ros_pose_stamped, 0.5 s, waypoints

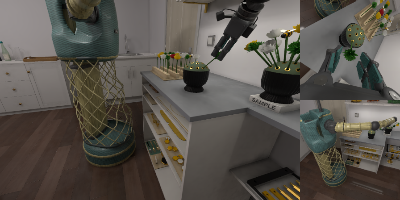R 885 -437 1108, -19 61 -77, 50 73 46, 53. Base. Camera 734 -1091 1146, -22 89 -40, 97 23 -1
pose: {position: {x: 0.8847, y: -0.4368, z: 1.1081}, orientation: {x: -0.215, y: -0.915, z: -0.294, w: 0.175}}
gripper: {position: 0.0534}
base: {forward: 0.0000, left: 0.0000, turn_left: 0.000}

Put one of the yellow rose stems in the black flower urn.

pose: {position: {x: 0.8294, y: -0.3781, z: 1.1281}, orientation: {x: -0.210, y: -0.941, z: -0.223, w: 0.141}}
gripper: {position: 0.0625}
base: {forward: 0.0006, left: 0.0000, turn_left: 0.000}
